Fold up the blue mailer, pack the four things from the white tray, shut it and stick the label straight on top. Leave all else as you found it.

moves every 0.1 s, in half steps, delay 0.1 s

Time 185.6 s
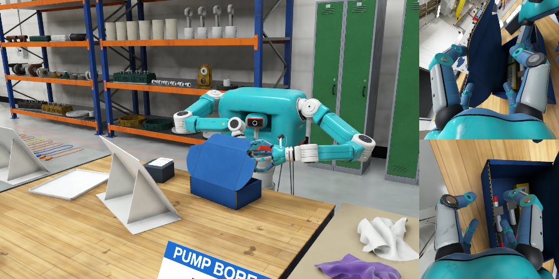C516 R536648626511583445401513500064t500463623i539500623m500540623r461500623e469605694 L543621601404512527528508596093t500552623i552500623m500446623r448500623e658621620

R498530498t500506500i495500500m500495500r505500500
R498530498i495500500m500495500r505500500 Lm500494500
R498522500i495500500m500495500r505500500
R498508500t500505499i493500499m500493499r507500499 Li494500501
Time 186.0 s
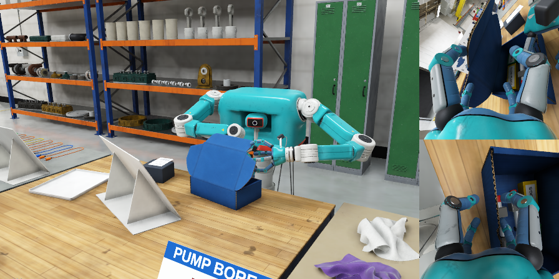C516 R535655626511583445401513499052t500469623i534500623m500534623r467500623e469610695 L543621601404512527528508596092t500552623i552500623m500446623r448500623e658621621

Rt500509497i487500496m500487496r513500496 Lm500495500
R500498502t500499500i499500500m500499500r501500500 Lm500495499
Rt500499501i501500501m500500501r499500501
Rt500502500i498500500m500497500r502500500 Lm500495499
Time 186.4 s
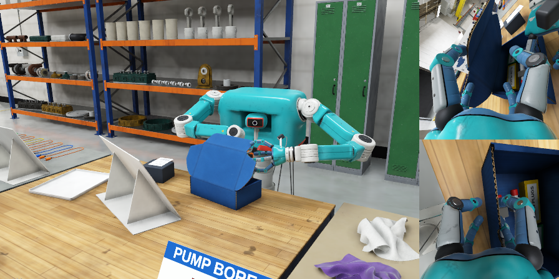C516 R535656626511583445401513499040t500473622i526500622m500527622r474500622e469611695 L543621601404512527528508596092t500552623i553500623m500446623r448500623e658621621

Rt500501500i499500500m500499500r501500500 Li493500500
Rt500506498i491500498m500492498r508500498 Lm500496500
Rt500501500i499500500m500498500r501500500
Rt500510497i487500496m500486495r513500496
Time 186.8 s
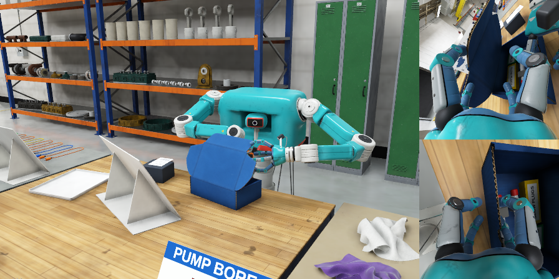C516 R535656626511583445401513499035t500476622i524500622m500524622r477500621e469611695 L543621601404511527528508596092t500552623i553500623m500446623r448500623e658621621

Rt500518492i475500487m500475487r524500488
Rt500524486i467500478m500467478r532500479 Lm500497500
Rt500517489i473500481m500474481r523500483
Rt500511494i477500484m500477484r521500486
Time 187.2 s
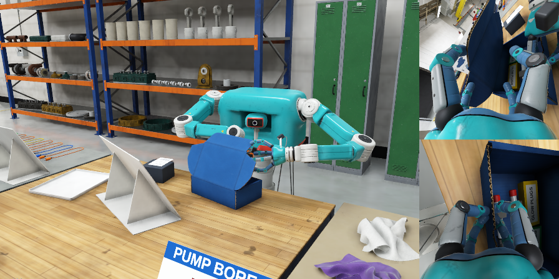C516 R535656625511583445401513500003t500494614i510500617m500510616r491500616e469611695 L543621601404511527528508596091t500552623i553500623m500448623r448500623e658621621

Rt500509496 Li492500499
Ri477500484
Ri477500482m500477482r522500484
Rt500509494r522500483
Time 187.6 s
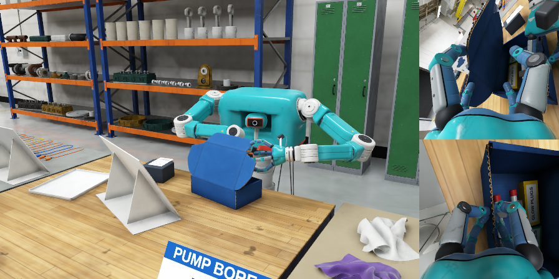C516 R535656626512583445401514499002t500494615i510500618m500510618r491500617e469611695 L543621601404511527528509596091t500552623i553500623m500448623r448500623e658621621

hold
L502496502500502500500i491500500
L501490506517510492500e487502495
L500482512537518480500e474492485
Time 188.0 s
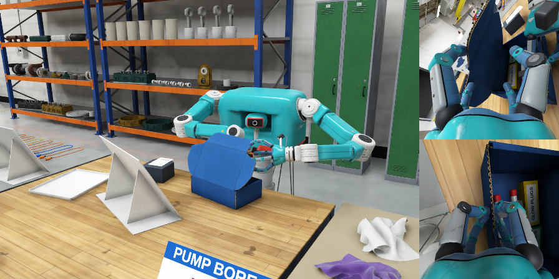C516 R535656626512583445401514499002t500494615i510500618m500510618r491500617e469611695 L543620602405512528529506595091t500552623i552500623m500448623r448500623e658621620

L499480515548522474500m500496499e469478478
L497480517546522474500e467476478
Re504508501 L481486524526522487500i496500501m500498500e460488482
L463492530502520500500i498500501m500502500
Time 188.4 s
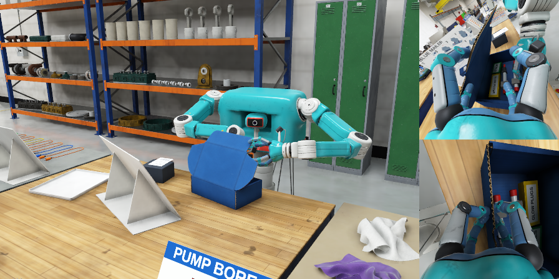C516 R535656626512583445401514499002t500494615i510500618m500510618r491500617e469611695 L542617605413516547542470586095t500552623i547500623m500444623r448500623e652617617

L462494514489514508500i500500501m500504501
L472492492486508511500i499500500
L475492479487504509500i498500500m500502500
L473494477491502506500
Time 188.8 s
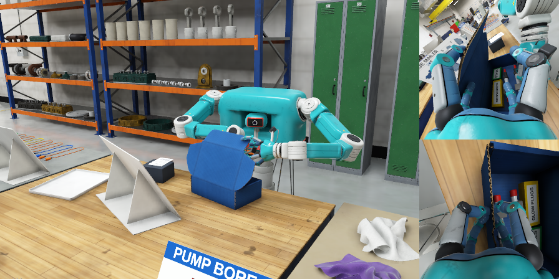C516 R535656626512583445401514499002t500494615i510500618m500509618r491500617e469612696 L535616606417514554550477583089t500552623i552500623m500450624r448500623e643618614

L475500477491500506500m500497499
Ri476501481r522501483 L477506478491500506500m500494500
Ri476501481r522501483 L480514480495498503500i491500500m500491500
Ri476501481r522501483 L480522484500496500500m500488500
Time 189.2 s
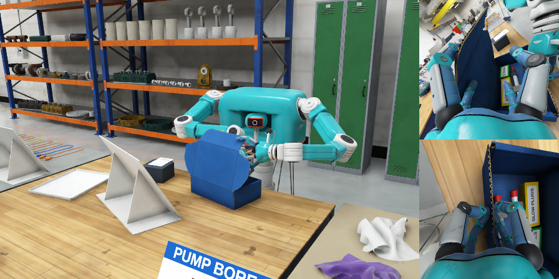C516 R535656626512583445401514500002t500494616i510500618m500509618r491500617e469612696 L530616601417514553551482584082t500552623i558500623m500457623r448500623e635618613

Ri476501481m500477481r522501483 L487526488509494492500i487500501m500486499
Ri476501481r522501483 L493528493516492487500i483500501m500486498
Ri476501481r522501483 L497522495512494487500i481500501m500487498
Ri476501481r522501483 Li479500501m500489498
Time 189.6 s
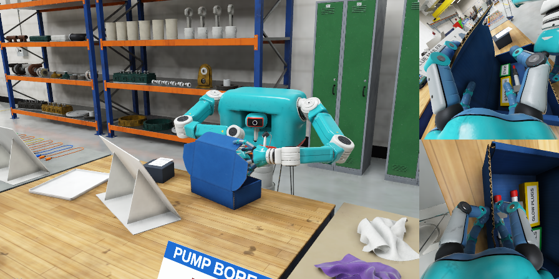C516 R535656626512583445401514500002t500494616i510500618m500509618r491500617e469612696 L527620600415514551546474585090t500552623i561500622m500449623r448500623e633619613

Rt500508494i476501481r522501483 Li477500501m500492498
Ri476501481r522501483 L502508498502498498500i477500501
Ri476501481r522501482 Li477500500m500495499
Ri476501481r522501482 Li478500500
